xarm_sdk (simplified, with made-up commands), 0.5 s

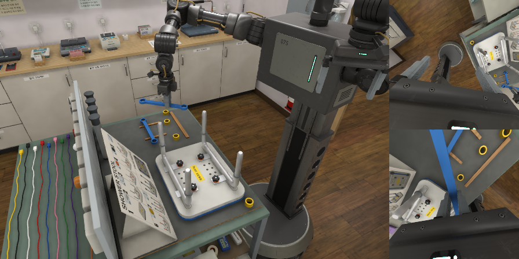R 489 -377 246, 0 0 -100, -74 -67 0, 17. L 302 280 557, 0 0 -100, 64 -76 0, 110. Base. Camera 937 553 876, -43 -67 -61, -84 54 -1
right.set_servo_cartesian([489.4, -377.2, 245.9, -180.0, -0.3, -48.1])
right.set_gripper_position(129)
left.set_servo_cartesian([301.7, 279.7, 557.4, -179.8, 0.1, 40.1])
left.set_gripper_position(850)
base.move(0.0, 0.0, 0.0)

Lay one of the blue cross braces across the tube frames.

right.set_servo_cartesian([476.5, -296.3, 298.9, -180.3, 0.1, -25.5])
right.set_gripper_position(0)
left.set_servo_cartesian([301.8, 280.5, 557.4, -179.9, 0.1, 40.1])
base.move(-0.1, 0.0, 0.0)
